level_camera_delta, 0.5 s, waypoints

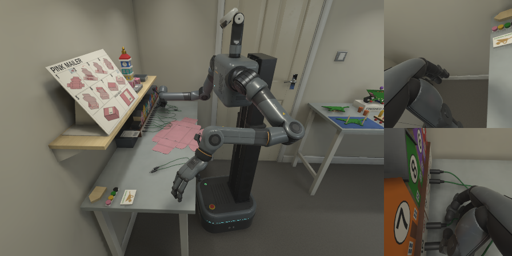R -311 713 1576, -51 86 -6, 40 29 87, 4, tips 17 32 107, 25 60 109, 6 44 75, -13 40 67. L -18 568 513, 0 100 0, 80 0 59, 96, tips 17 13 122, 29 -106 123, 6 -107 125, -18 -107 121. Base. Camera 743, 0 51 86, 100 0 0

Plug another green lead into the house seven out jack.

R492510500500499500497t501503498i500497499m500500499r500500499 L500500500 B500500500
